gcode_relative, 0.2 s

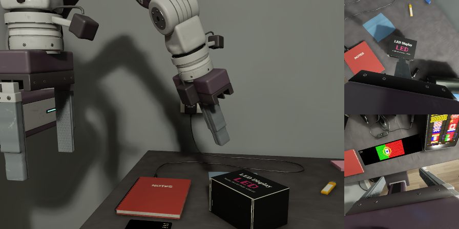R 288 -165 962, 0 0 -100, 0 -100 0, 110. L 525 75 937, 31 29 -91, 67 -75 0, 0. Camera 540 -561 1096, -17 97 -18, 98 18 -1

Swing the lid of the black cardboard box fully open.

T1 G91 G1 X-0.2 Y0.1 Z-18.0
T2 G91 G1 X-0.2 Y0.2 Z-17.6
